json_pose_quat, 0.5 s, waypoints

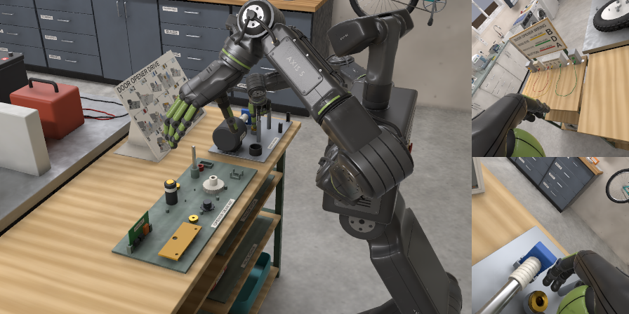R 506 -486 62, 0 1 -100, 22 -98 0, 35, tips 15 22 124, 24 72 125, 7 72 125, -10 40 66, -21 39 60. L 272 415 508, 0 1 -100, -77 -64 0, 96, tips 15 12 123, 21 -106 124, 4 -106 125, -13 -107 122, -28 -104 102. Base. Camera -101 1146 939, 33 -79 -51, -92 -38 -1
{"right": {"position": [0.506, -0.486, 0.062], "rotation": [0.002, -0.994, -0.109, -0.001], "gripper": 0.035, "thumb": [0.015, 0.022, 0.124], "index": [0.024, 0.072, 0.125], "middle": [0.007, 0.072, 0.125], "ring": [-0.010, 0.040, 0.066], "little": [-0.021, 0.039, 0.060]}, "left": {"position": [0.272, 0.415, 0.508], "rotation": [0.003, -0.906, 0.424, 0.001], "gripper": 0.096, "thumb": [0.015, 0.012, 0.123], "index": [0.021, -0.106, 0.124], "middle": [0.004, -0.106, 0.125], "ring": [-0.013, -0.107, 0.122], "little": [-0.028, -0.104, 0.102]}, "base": [0.000, 0.000, 0.000]}

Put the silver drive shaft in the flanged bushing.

{"right": {"position": [0.514, -0.447, 0.147], "rotation": [0.003, -0.992, -0.124, -0.003], "index": [0.024, 0.071, 0.125], "ring": [-0.010, 0.040, 0.065]}, "left": {"position": [0.271, 0.416, 0.508]}}
